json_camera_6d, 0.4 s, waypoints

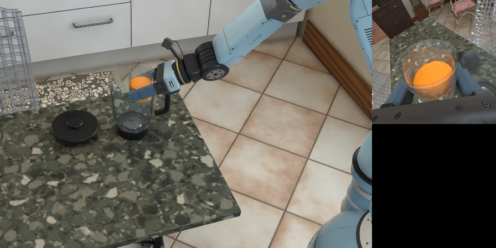R -138 -97 1517, -93 32 20, 0 -54 84, 70. Camera 1971, 6 -73 -68
{"arm": {"position": [-0.138, -0.097, 1.517], "rotation": [-0.373, -0.783, -0.497, -0.001, -0.536, 0.844], "gripper": 0.070}}

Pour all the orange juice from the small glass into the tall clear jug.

{"arm": {"position": [-0.152, -0.108, 1.522], "rotation": [-0.368, -0.872, -0.323, 0.069, -0.372, 0.926], "gripper": 0.061}}
